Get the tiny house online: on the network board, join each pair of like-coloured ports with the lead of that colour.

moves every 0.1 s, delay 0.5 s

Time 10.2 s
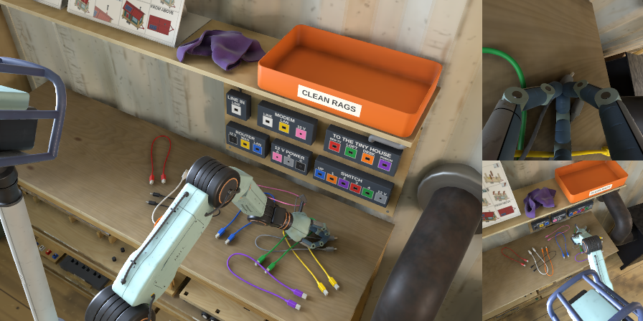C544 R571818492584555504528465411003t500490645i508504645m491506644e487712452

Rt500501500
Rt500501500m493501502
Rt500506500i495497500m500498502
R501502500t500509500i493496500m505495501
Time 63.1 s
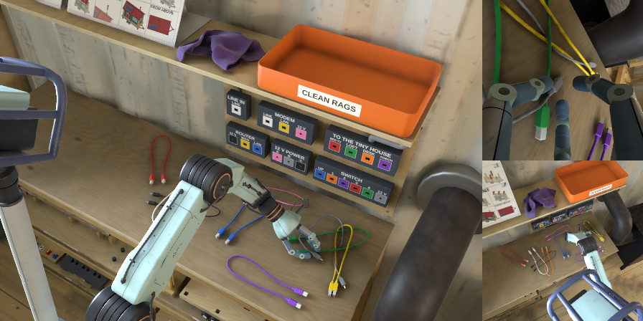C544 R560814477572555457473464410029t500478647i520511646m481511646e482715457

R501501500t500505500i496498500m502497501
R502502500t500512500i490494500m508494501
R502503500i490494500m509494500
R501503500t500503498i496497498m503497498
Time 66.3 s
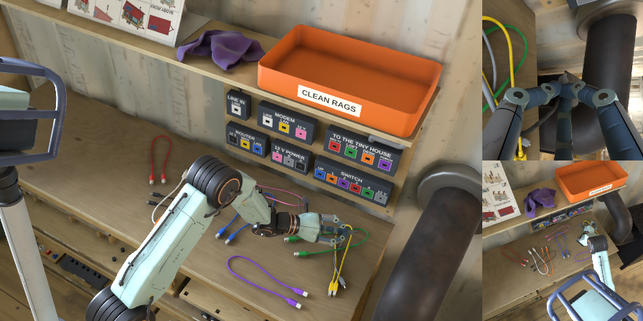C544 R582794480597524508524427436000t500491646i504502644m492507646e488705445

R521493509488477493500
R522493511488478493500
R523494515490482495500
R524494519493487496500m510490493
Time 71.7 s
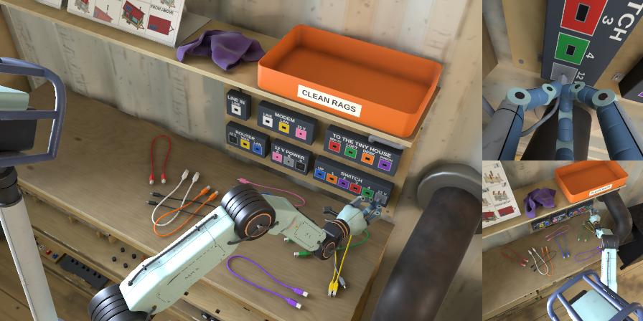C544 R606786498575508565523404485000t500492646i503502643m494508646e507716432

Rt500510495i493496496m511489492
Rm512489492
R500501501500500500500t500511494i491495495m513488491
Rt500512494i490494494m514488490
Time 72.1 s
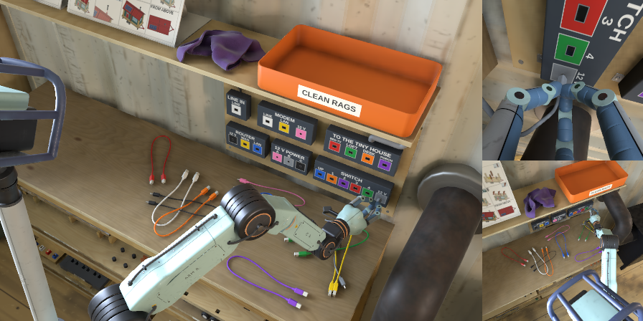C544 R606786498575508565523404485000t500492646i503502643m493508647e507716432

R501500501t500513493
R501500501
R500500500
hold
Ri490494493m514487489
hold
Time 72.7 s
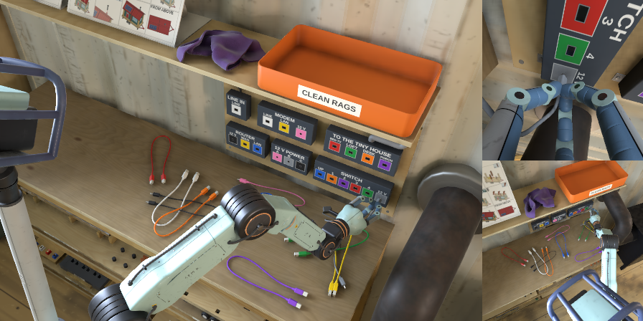C544 R606786498576508565524404485000t500491646i503502643m494508647e507716432

Rm514488489
R501500501t500510494i493496495m512489491
R502500503t500501497i502501499m503495496
Rt500492500i511506503m493500500
Rt500490501i513508504m490502501
R501500502t500491501m491502501
Rt500494501m493502501
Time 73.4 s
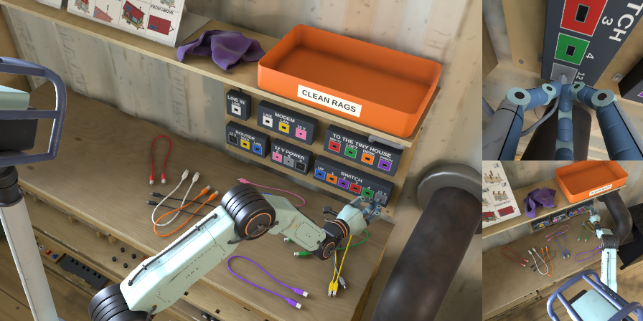C544 R606786498575508565523404485000t500491646i503502643m494508647e507716432

Rt500498500m497501500
hold
Rt500501500
hold
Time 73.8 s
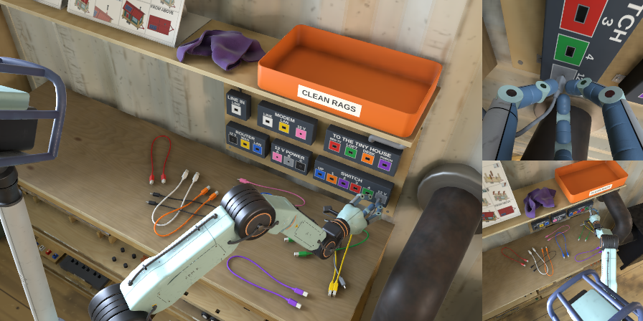C544 R606786499575508565523404485015t500483646i513507646m487508646e507716432

R501501498501496500500
R502503495503490499500
R503505493504486498500
R503506493504485498500
R502505495503489498500
R501502498501495499500
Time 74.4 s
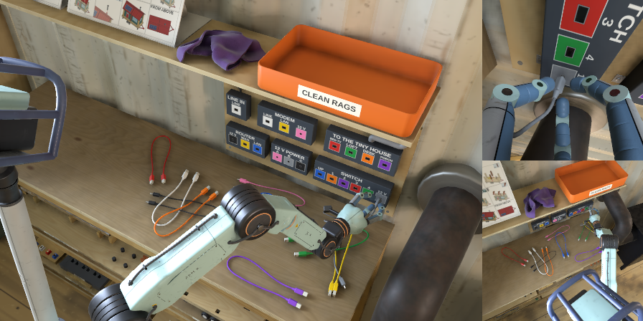C544 R606786499575508565523404485022t500481647i516510647m483510647e507717432

hold
hold
Rt500502500i499499500m501499500
R499500500t500505500i495497500m505498500
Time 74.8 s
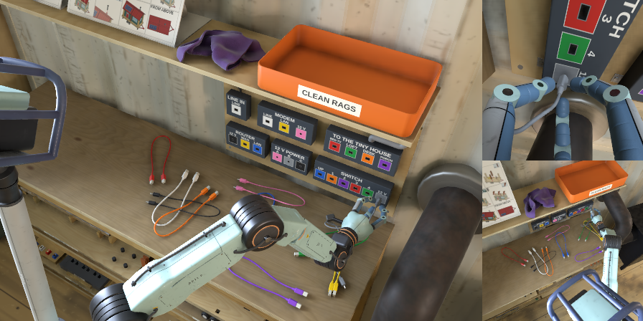C544 R607787497563504578524404485022t500481647i516510647m483510647e513722427

R498500501t500505500
Rt500505500i495497500m505497500
Rt500505500i495497500m505497500
Rt500505500i495497500m505497500
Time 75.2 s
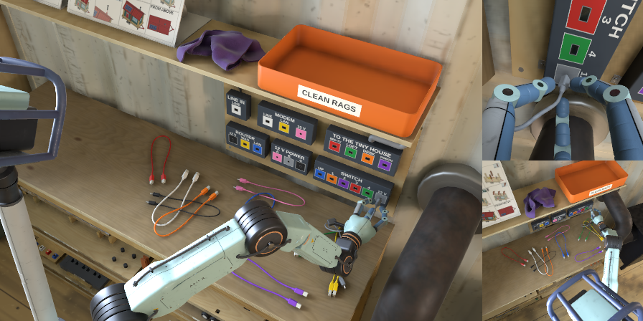C544 R607788497559502581524404485022t500481647i516510647m483510647e514724426

Rt500505500i495497500m505497500
R501498500t500501500i495497500m501499500
R502496501i494497499
R502496502t500511494i487492491m514492491
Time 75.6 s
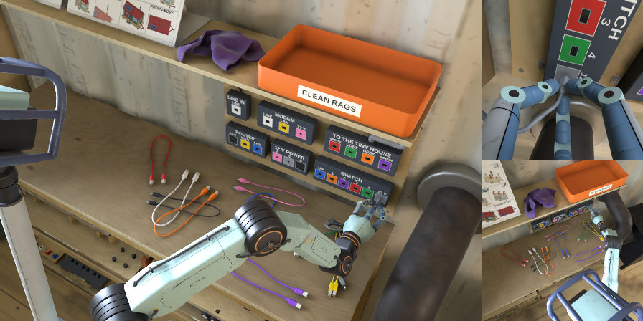C544 R607788497559502581524404485011t500487647i511507647m488507647e514723426

R502497503t500513493i486492490m517491490
R503498505t500511495i490494493m514493492
R505499507t500511495i490494493m515492492
R506501509t500511495i489494493m516491491
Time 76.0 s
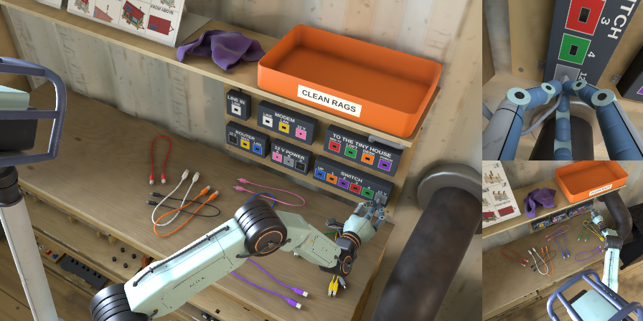C544 R607788497559502580524404485004t500490648i507504648m490506648e514723426

R506502511t500512494i488493492m516490490
R507501512t500513493i487492491m517489489
R508501512i486491490m518488488
R508501512t500514492i485491489m519488487
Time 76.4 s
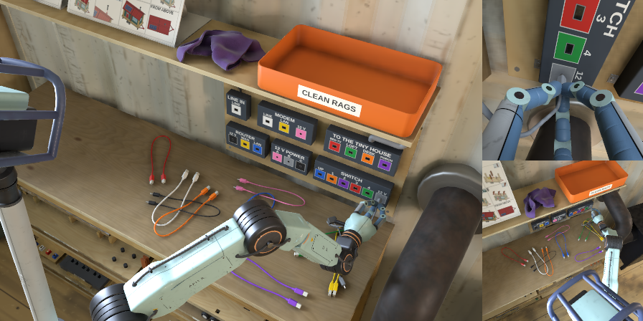C544 R607786497559502581524404485000t500491647i504502646m491506647e514723426

Rt500515492i484490489m520487487
Rt500516491i483490488m521487485
Rt500517491i482489487m522486485
R507501511
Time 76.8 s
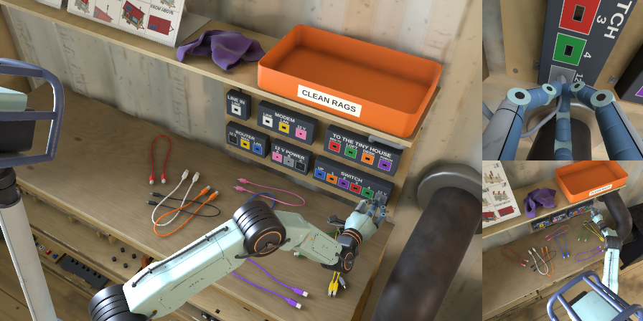C544 R608786498559502581524404485000t500492646i504503645m491506647e514724426

R504500506t500510494i490494492m515490489
R501500501t500496498i504502498m501498496
R499499500t500487500i514508501m491504499
R497499498t500486501i516509502m489505500
R492498491t500487502i514508503m489506501
R485498484t500495501i506504502m495503501
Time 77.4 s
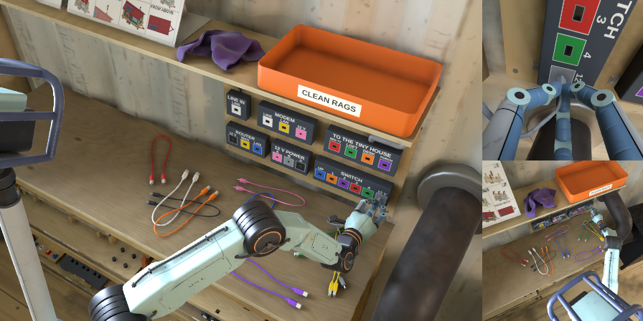C544 R608786498559502580524404485000t500492646i504503645m491506647e514724426

R475498480499498501500t500498500
R466498479497495502500
R460499483493488503500i499499500
R459501489489481505500t500501500
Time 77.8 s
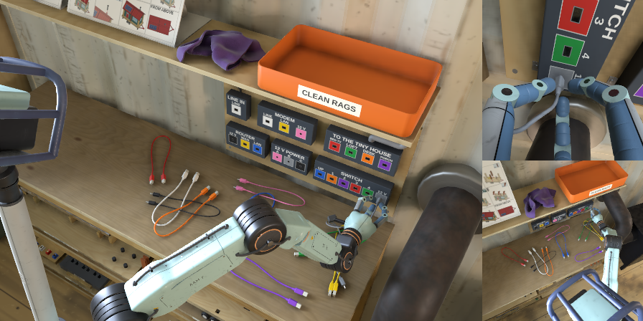C544 R607786498559502581524404485023t500479646i516509646m483509646e514722426

R463502493487478506500
R466503497486477507500
R469504499486477507500t500501500
R472504501486477507500
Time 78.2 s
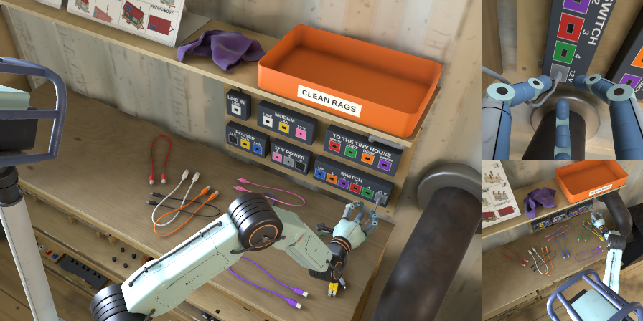C544 R594785489555506583527404490030t500476647i520512647m480511647e511714423

R474505502486477507500
R475505503486477507500
R475505504486477507500
R475505505486478506500
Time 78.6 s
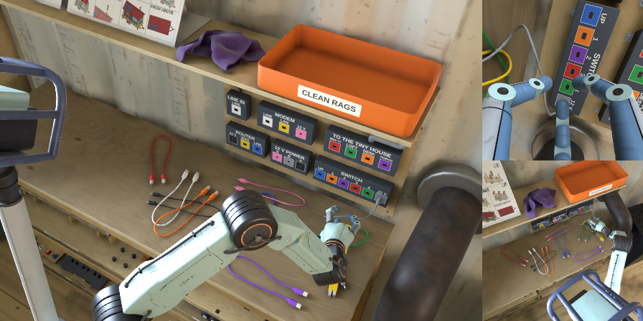C544 R578787487525527593534408518029t500477647i519511647m480511647e508704416

R476506505486478506500
R476506506486478506500
R475506507486477507500
R474506508486477507500
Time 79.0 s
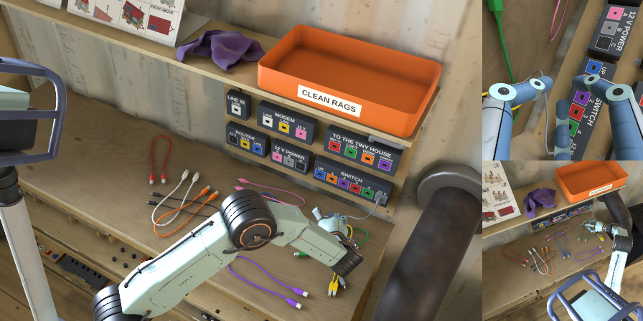C544 R565789488491547588532418547029t500478646i519511647m480511647e507703416

R474508508486478506500
R473508509486478506500
R470509510486478507500
R468511510487478507500
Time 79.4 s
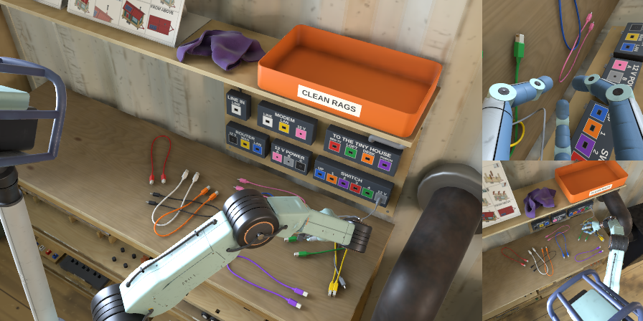C544 R553792489460562568518433572029t500478646i519511647m480511647e509708420

R466514511488480506500
R465516512489483505500
R471516510493489504500
R479516506497495502500
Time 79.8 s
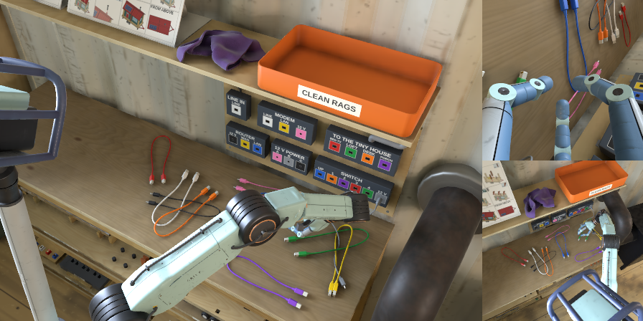C544 R541796492436568536497452587029t500478646i519511647m480511647e510719430

R489510502
hold
R500500500
hold
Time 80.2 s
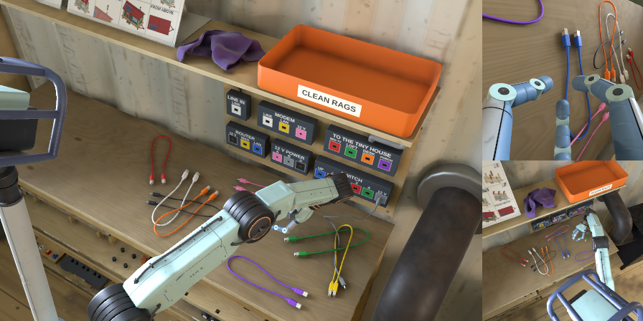C544 R526802496425566504476466591029t500478646i519511647m480511647e508734442

hold
B500497500
B500492500
B501485500
B501480500
B501475500
